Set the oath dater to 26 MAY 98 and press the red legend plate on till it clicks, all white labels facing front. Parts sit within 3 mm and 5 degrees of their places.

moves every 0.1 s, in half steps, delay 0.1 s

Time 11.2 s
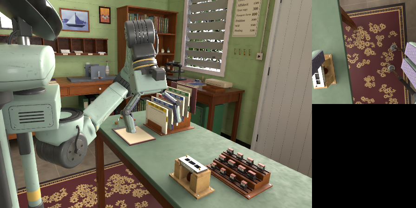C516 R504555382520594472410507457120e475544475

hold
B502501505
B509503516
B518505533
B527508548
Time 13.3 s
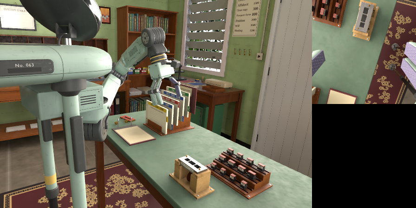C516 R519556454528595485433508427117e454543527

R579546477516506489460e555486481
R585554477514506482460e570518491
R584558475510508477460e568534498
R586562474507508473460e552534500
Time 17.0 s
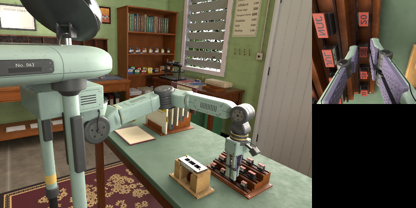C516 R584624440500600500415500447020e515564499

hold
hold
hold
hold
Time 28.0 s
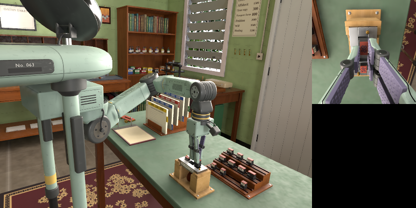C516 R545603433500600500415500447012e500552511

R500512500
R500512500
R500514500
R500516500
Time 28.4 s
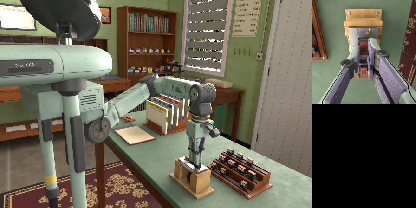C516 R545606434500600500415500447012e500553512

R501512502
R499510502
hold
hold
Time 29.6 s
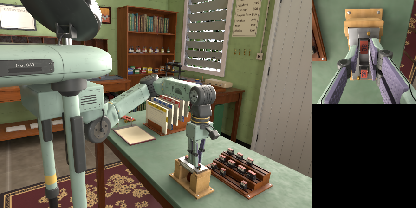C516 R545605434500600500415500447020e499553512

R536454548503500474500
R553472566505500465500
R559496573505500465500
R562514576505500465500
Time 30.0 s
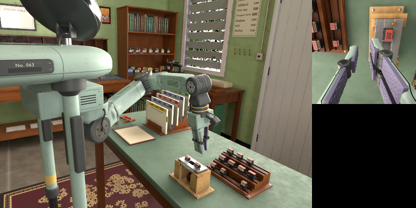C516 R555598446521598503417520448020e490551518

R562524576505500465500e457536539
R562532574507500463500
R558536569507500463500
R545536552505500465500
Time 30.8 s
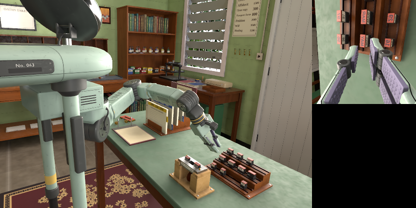C516 R571608466557582508432553450020e477563528

hold
R509506502498500515500
R517510502496500530500
R528512503494500539500
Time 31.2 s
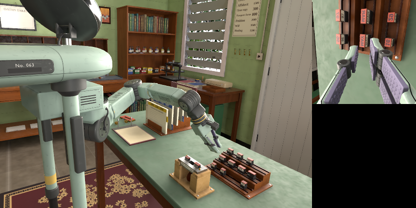C516 R573609466552585508429548449020e478562528

R530514504495500541500
R530520504495500541500
R528526503494500539500
R521530502494500539500
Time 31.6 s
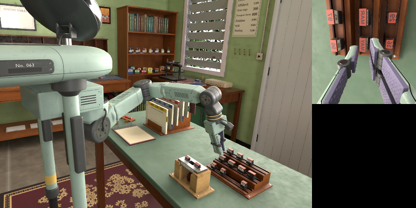C516 R579613467522597503417521448020e493562519

R513528503494500539500
R504522501497500528500
R502516499498500517500
R500508500500500508500
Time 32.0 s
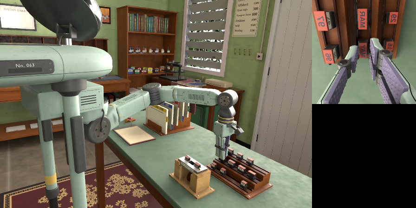C516 R581618467502600500415501447020e502564513

hold
hold
R500500500500500500481
hold
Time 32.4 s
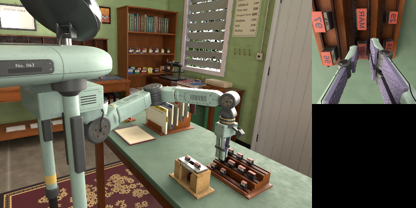C516 R581618467500600500415500447020e503564513

hold
hold
hold
hold
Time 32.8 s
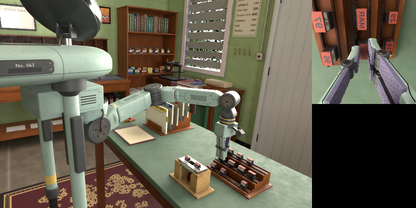C516 R581618467500600500415500447013e503564513

R500496500
R498476499
R492452494
R469432477
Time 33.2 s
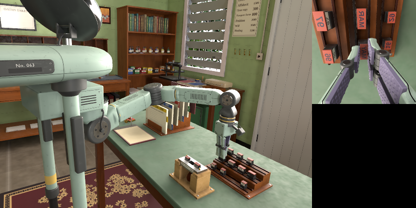C516 R580615467500600500415500447012e503563513

R446428461
R428438447500500500500
R417450438
R409464433e477476508
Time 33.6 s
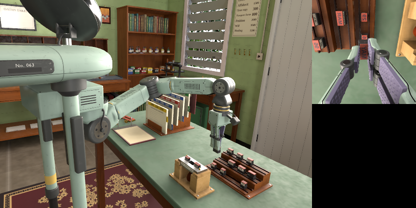C516 R567601457501600500415501447012e497554514

R407474434e481482507
R404486431
R407498432
R430514449
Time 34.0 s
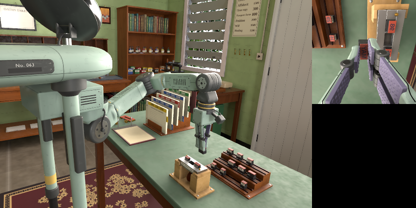C516 R548597443501600500415501447012e494550515

R453526465
R476522482
hold
hold
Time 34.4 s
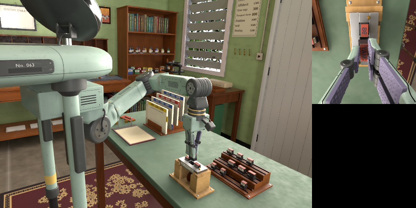C516 R542601438500600500415500447012e494550515

hold
R500504500
R498508501
R498512501
R498512499
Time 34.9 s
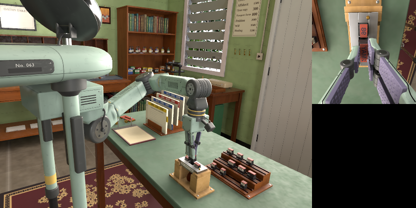C516 R542602439500600500415500447012e494551515

R499512498
R500512500
R500512500
R500512500
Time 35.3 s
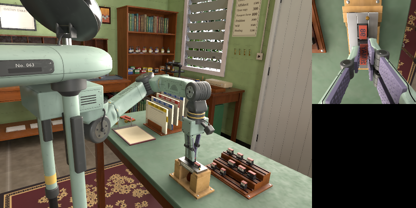C516 R541604438500600500415500447012e494552515

R499512498
R500512500
R498510501
R498510501
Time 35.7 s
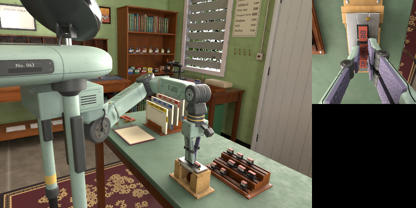C516 R542607438500600500415500447012e495553515

R500506500
R502502499
hold
hold
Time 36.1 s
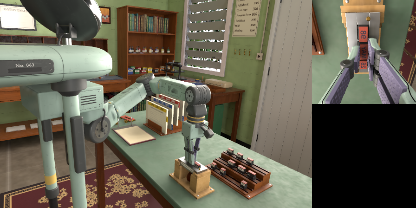C516 R542607438500600500415500447012e495553516

hold
R501500502499500498540
R501500502499500498540
R500498500500500500540
R500498500500500500540
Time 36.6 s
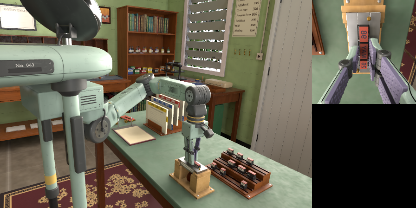C516 R542607439500600500415500447020e494553516

R502500499500500500540
R500500500500500500536
hold
hold
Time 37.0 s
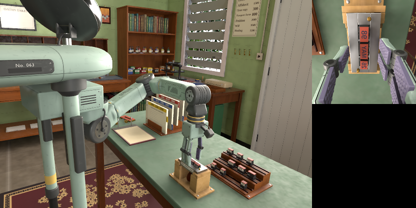C516 R542607439500600500415500447059e495553516

hold
hold
hold
hold
R499496504
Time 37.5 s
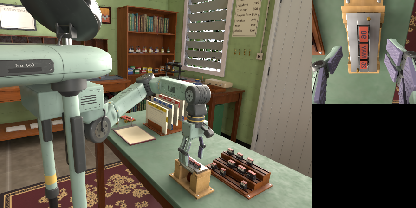C516 R542607439500600500415500447072e495553516

R492486517
R481476536501500498500
R464474566504498491500
R452478590505498486500
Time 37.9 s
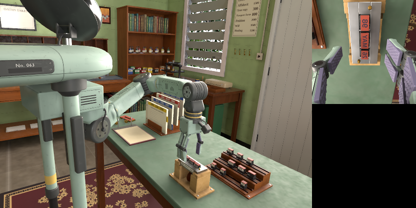C516 R538603446503600501415503447072e487552520

R447482602505496486500
R445484604507496488500e381522551
R447486603508496492500
R446486606509496494500
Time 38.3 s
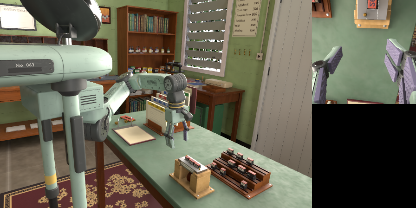C516 R528600464512599504417512445072e468554529

R447488603507496496500e371504514
R445488604509494495500e364496504
R447488602511494495500e377504496
R447490603513496494500e376502486
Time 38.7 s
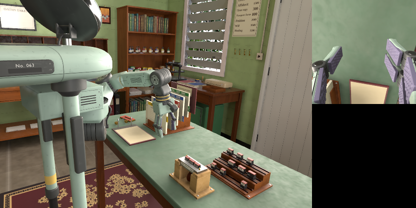C516 R516597488517598511420520443072e435558533

R449492603513496494500e382500476
R449492603515494496500e392510476
R449492601517494495500e406524476
R447494603519494495500e410518466
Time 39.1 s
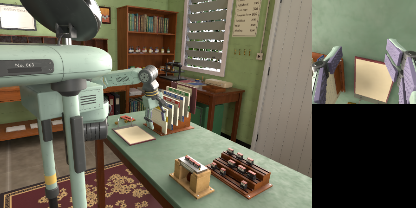C516 R505596509520596521423529443072e412561528

R449494601522494496500e407494455
R449496601526494495500e412496451
R449498601529494494500e421512455
R449500601531494494500e431532461
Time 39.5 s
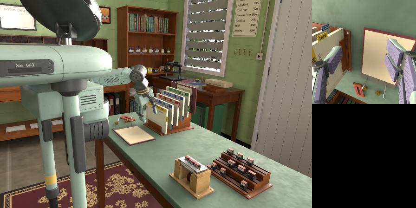C516 R496595527522591535426539446072e398561522

R451502600534492495500
R451504600536492496500
R451506600539492498500
R451506602533492499500
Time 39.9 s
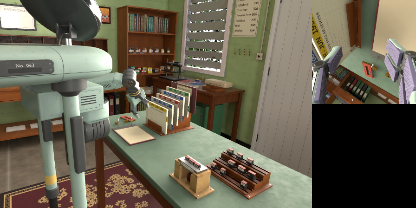C516 R486595548522579557430553453072e385567513

R453506602516492504500
R452508606500492508500
R455512608489492511500
R453514610485492512500
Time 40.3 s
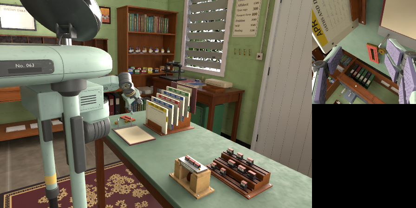C516 R475597569516575564430554454072e379571509

R457518607482494511500e528498526
R457524609480494510500e534506532
R460532606477494508500
R464540603477496506500
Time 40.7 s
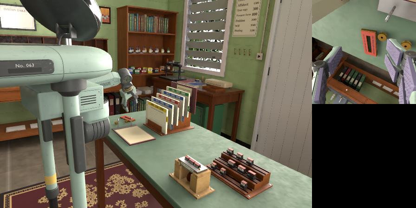C516 R465602594507586551428540443072e386570515

R468554596478496504500
R474564586478496502500
R486566562478496502500
R496554538480496501500
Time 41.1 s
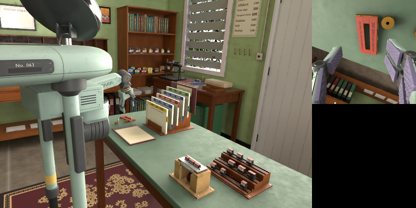C516 R459612609504592539429530436072e393573521

R502530516
hold
hold
hold
